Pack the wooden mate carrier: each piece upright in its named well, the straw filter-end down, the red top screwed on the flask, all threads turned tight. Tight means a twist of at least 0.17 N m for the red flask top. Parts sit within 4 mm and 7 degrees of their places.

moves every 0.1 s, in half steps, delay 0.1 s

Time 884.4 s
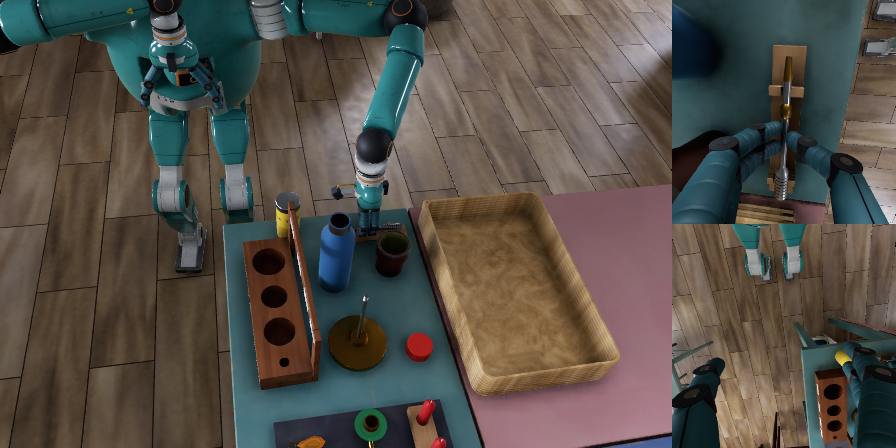C551 R434698487501600501600499509126t500425646i512574647m488574647e361653476 L533761458502600492484509598002t500510645i512491646m488491647e549672529

hold
Lt500492497
Li500506498
hold
L499498502
L499482502
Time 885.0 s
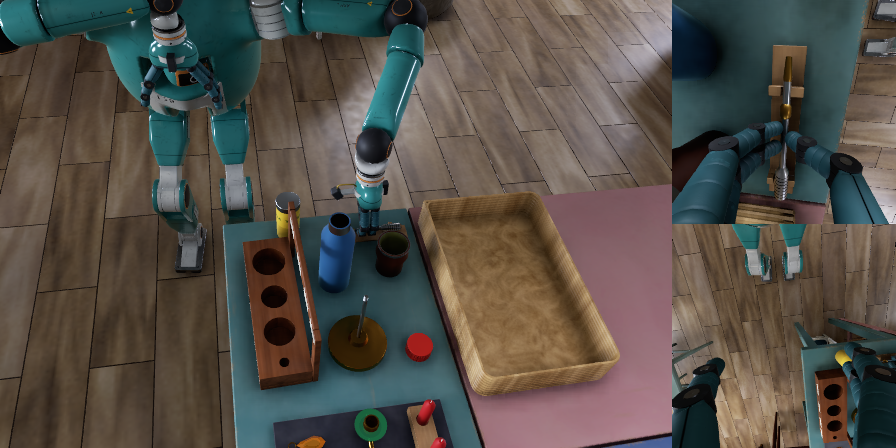C551 R434698487501600501600499509126t500425646i512574647m488574647e361653476 L533761458502600492484509598002t500510645i512491646m488491646e549672529

L501460503
L498436506
L497416508t500497499i500503499m500503499
L490402508t500497499i500503499
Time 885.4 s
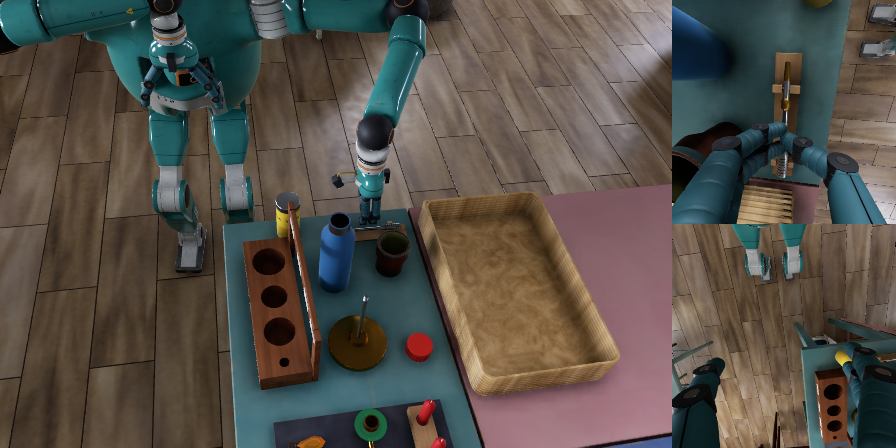C551 R434698487501600501600499509126t500425646i512574647m488574647e361653476 L533750459502600491484509598000t500504643i512495645m488495645e550670532

L491436503502500501500
L494480501i500503499m500503499
Lt500496498
hold
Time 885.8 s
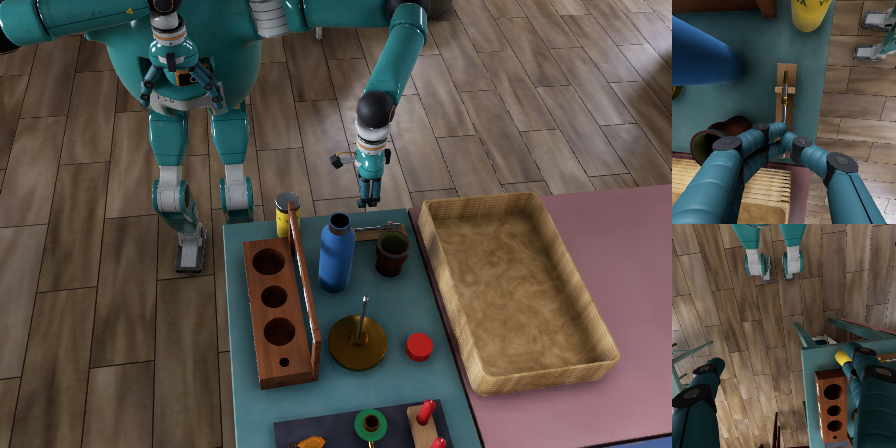C551 R434698487501600501600499509126t500425646i512574647m488574647e361653476 L532739460501600492484508598000t500504643i512495645m488495645e550667535

L501510498t500499500i500501500m500501500
L504524498t500507501i500494501m500494501
L506542495t500514502i500488501m500488501
L508558491t500514502i500487501m500487501
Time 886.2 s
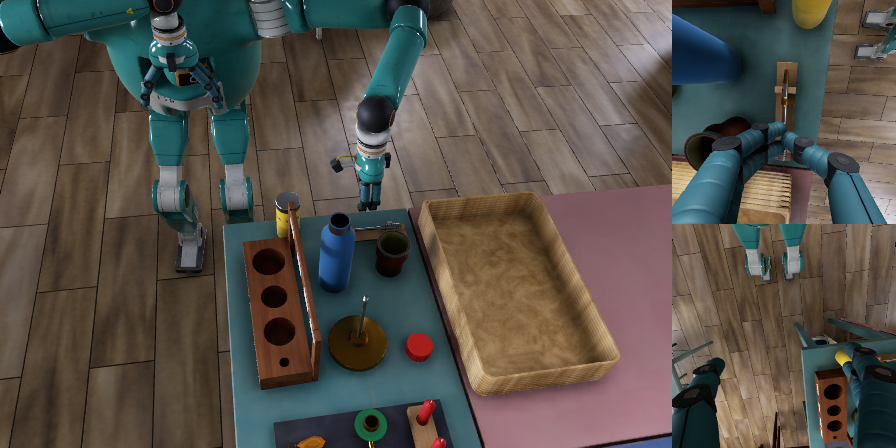C551 R434698487501600501600499509126t500425646i512574647m488574647e361653476 L532741459501600492484508598000t500506644i512494645m488494645e550668534

L506568492498500499500i500491501m500491501
L503570495
L501558498
L503542499
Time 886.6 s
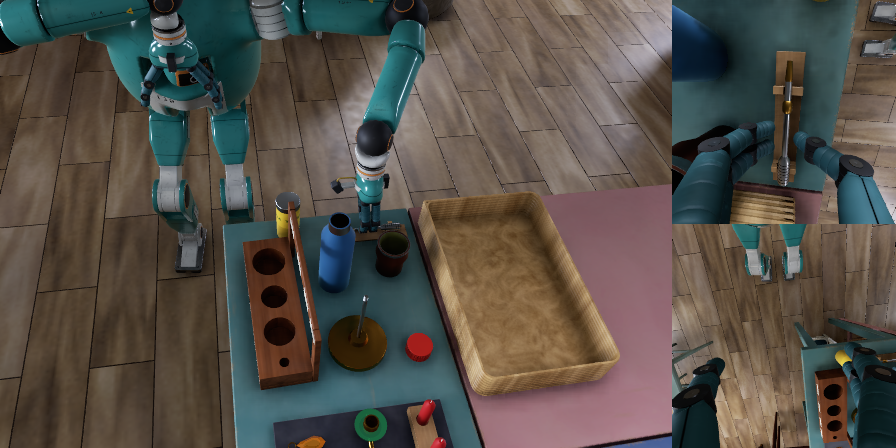C551 R434698487501600501600499509126t500425646i512574647m488574647e361653476 L533757458502600492485508598020t500519646i512482647m488482646e550671530

L500524500
hold
hold
hold
hold
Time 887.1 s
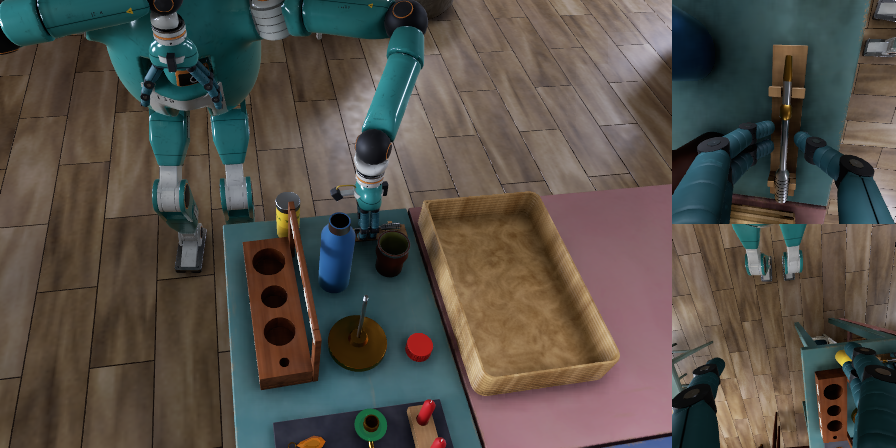C551 R434698487501600501600499509126t500425646i512574647m488574647e361653476 L533761458502600491484509598020t500520646i512482647m488482646e550673529

Lt500494500i500505500m500504500
hold
Lt500494500i500505500m500505500
Lt500494500i500505500m500505500
Lt500494500i500505500m500505500
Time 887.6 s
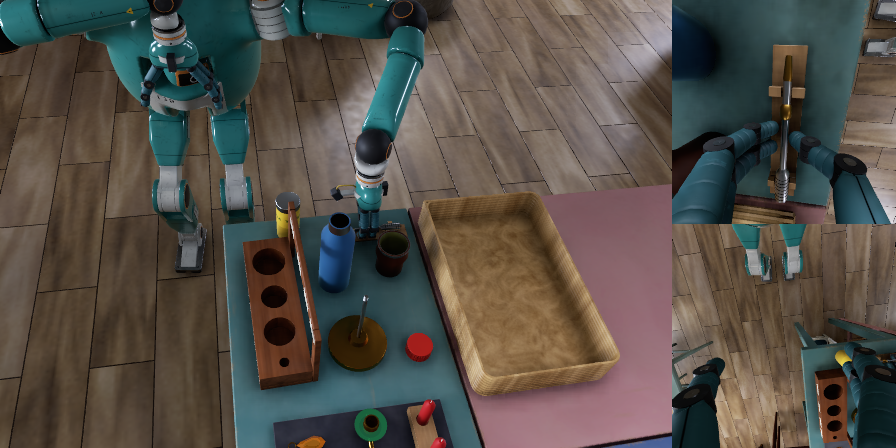C551 R434698487501600501600499509126t500425646i512574647m488574647e361653476 L533761458502600491485509598010t500513646i512487647m488486646e550673529

Lt500494500i500505500m500505500
Lt500498500i500501500m500501500
Lt500496497i500504498m500502498
Lt500492496i500506497m500505498
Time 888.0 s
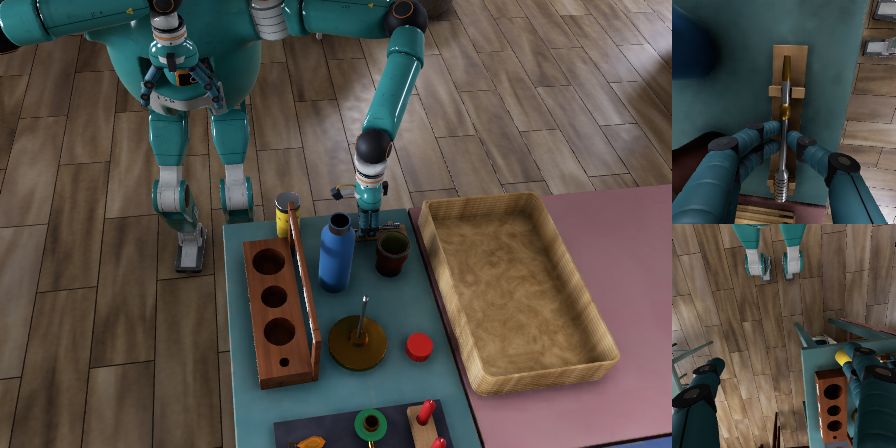C551 R434698487501600501600499509126t500425646i512574647m488574647e361653476 L533761458502600491484509598005t500511647i512488648m488488647e550673529

Lt500490495i500508496m500507497
Lt500491496i500507497
hold
hold
L500482500
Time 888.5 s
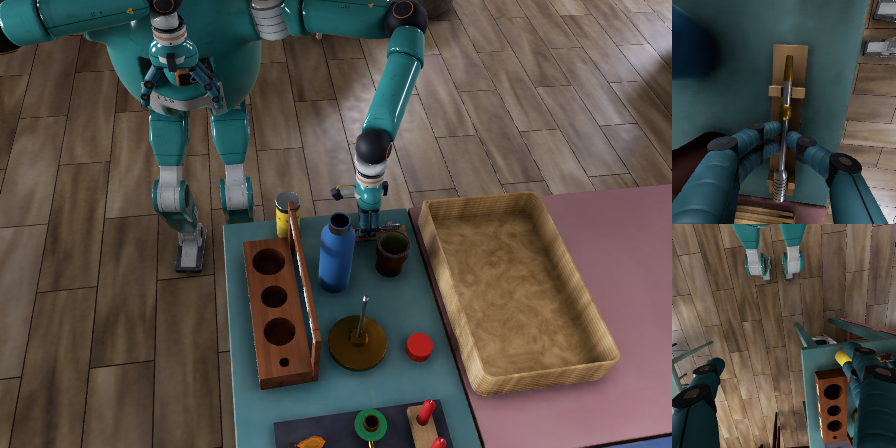C551 R434698487501600501600499509126t500425646i512574647m488574647e361653476 L533761458502600491484509598003t500510645i512490646m488489646e550673529

L501460503
L498434506
L496414509e501472523
L487398508
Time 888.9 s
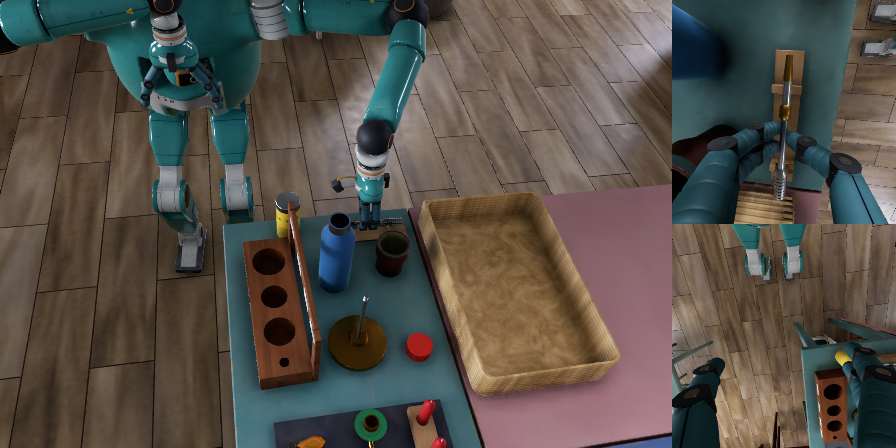C551 R434698487501600501600499509126t500425646i512574647m488574647e361653476 L533753458502600491484509598003t500510645i512490646m488489646e550671532

L478390504503500499500
L460396499504500501500
L443402495504500501500
L430408493506500502500
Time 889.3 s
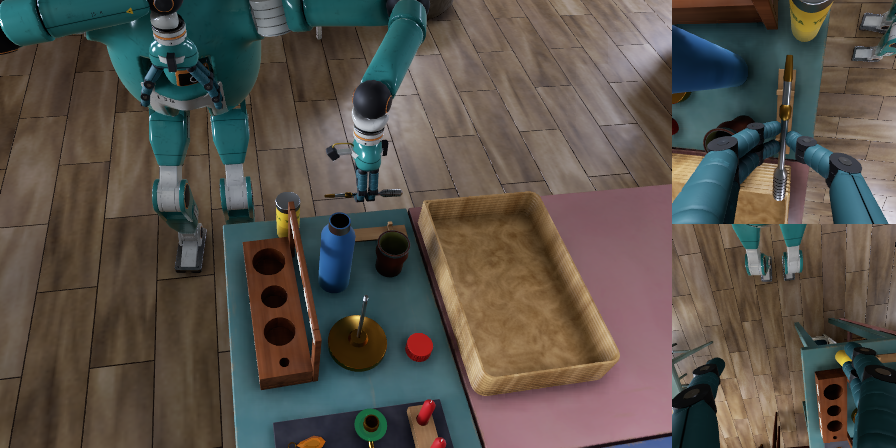C551 R434698487500600501600499509126t500425646i512574647m488574647e361653476 L528730459501600492484508598003t500510645i512490646m488489646e550665534

L422412492506500502500
L422414492506500502500e466464457
L424416494506500502500e462460459
L427422496504500501500
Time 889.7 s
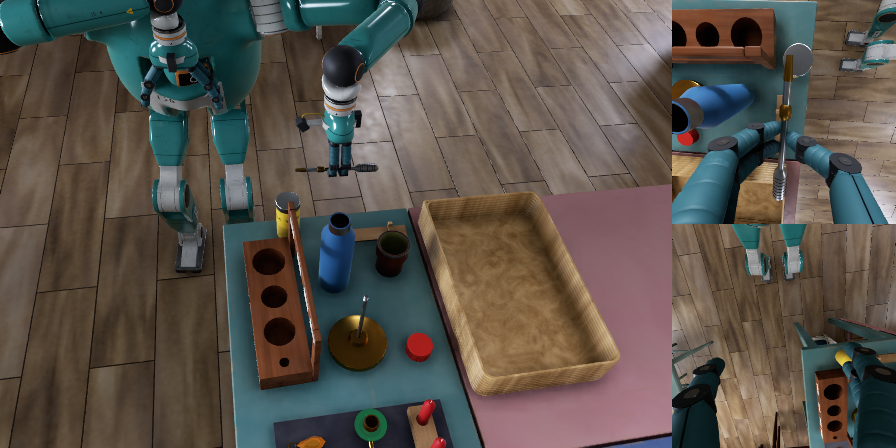C551 R434698487500600501600500509126t500425646i512574647m488574647e361653476 L512710458501600496484504599003t500510645i512490646m488489646e544659526

L433434498504500501500
L448450498504500501500
L464466499
L483482500
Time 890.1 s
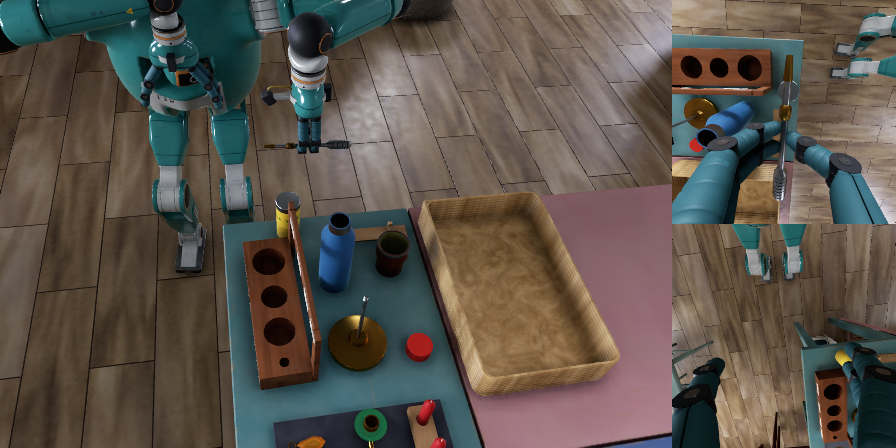C551 R434698487500600501600499509126t500425646i512574647m488574647e361653476 L499697457500600499484501599003t500510645i512490646m488489646e536652519

hold
hold
hold
hold
hold
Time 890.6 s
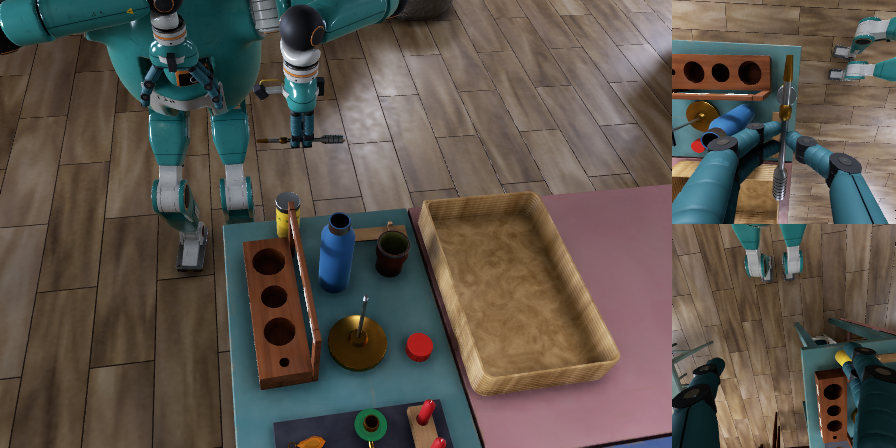C551 R434698487501600501600499509126t500425646i512574647m488574647e361653476 L496693457500600500484500599003t500510645i512490646m488489646e535651518

B501503498
B504507495
B508512492
B511518489
B513522486
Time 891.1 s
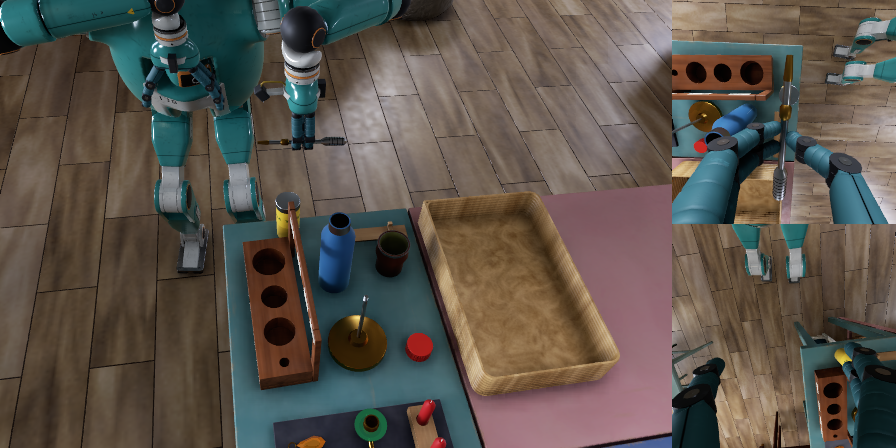C551 R436698485501600500600499508126t500425646i512574647m488574647e362653475 L497693455500600500486500599003t500510645i512490646m488489646e537651515

B515526484
B517529482
B518532479
B520534478
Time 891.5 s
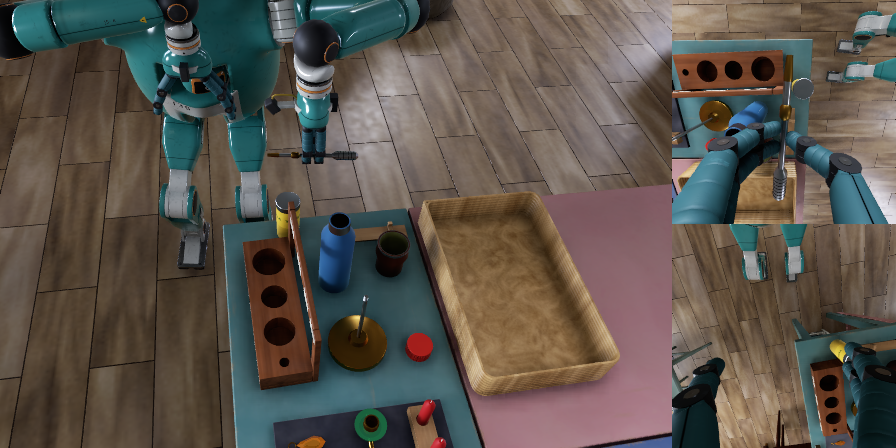C551 R442698480501600500600499504126t500425646i512574647m488574647e369653473 L502693447500600500490500599003t500510645i512490646m488489646e545651503

B521535477
B521535477
B521535477
B521535478
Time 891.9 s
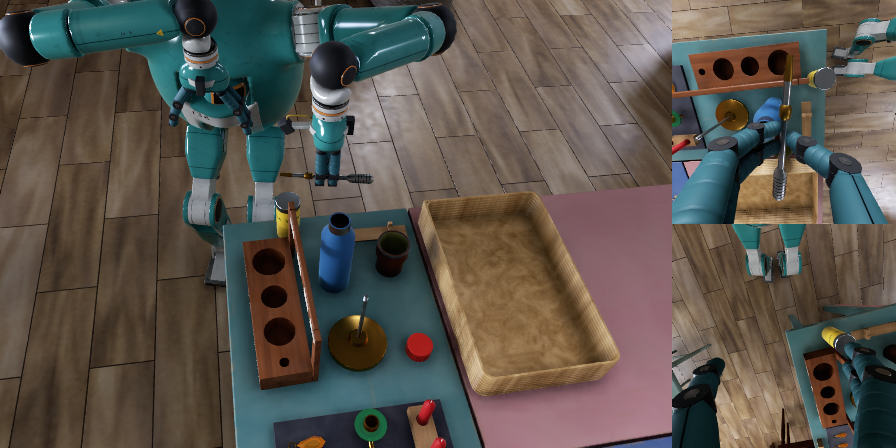C551 R452698469501600500600499496126t500425646i512574647m488574647e378653468 L509693431500600500497500600003t500510645i512490646m488489646e556651487

B519533479
B518530481
B516527483
B514523485
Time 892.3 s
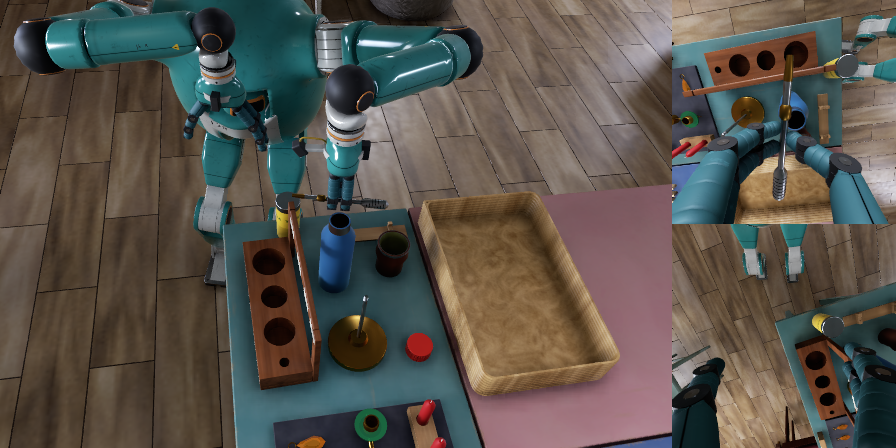C551 R461698459501600500599500489126t500425646i512574647m488574647e386653463 L515693418500600500504500600003t500510645i512490646m488489646e565651470

B511519487
B508515490
B505510494
B503504497
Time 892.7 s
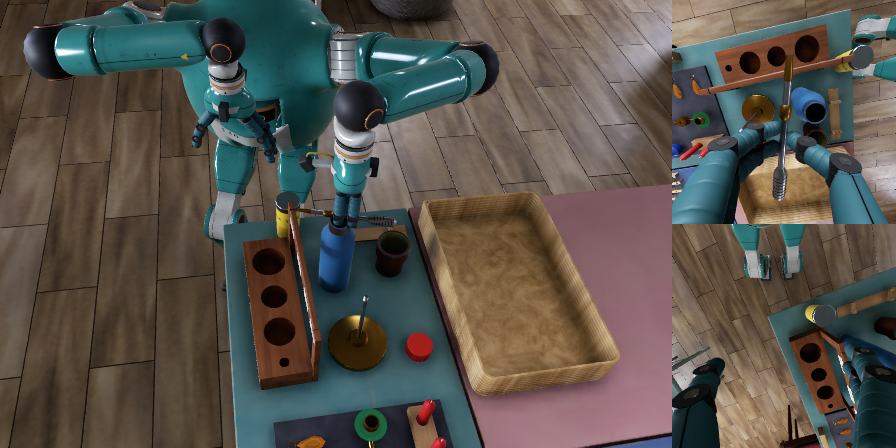C551 R465698453501600501599500485126t500425646i512574647m488574647e391653460 L517693410500600500508500600003t500510645i512490646m488489646e570651460

hold
hold
hold
hold
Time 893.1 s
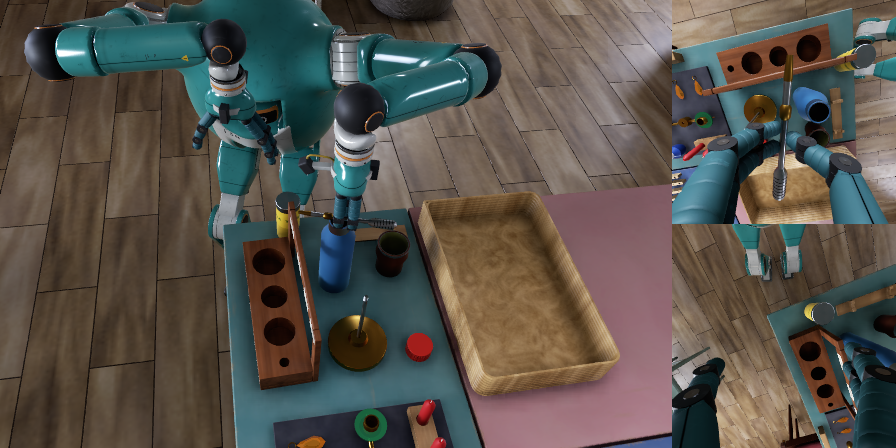C551 R465698453501600500599499485126t500425646i512574647m488574647e391653460 L517693409500600500508500600003t500510645i512490646m488489646e570651459

hold
hold
R479498502 L486502500501484503500
R458494505 L470504501501464506500
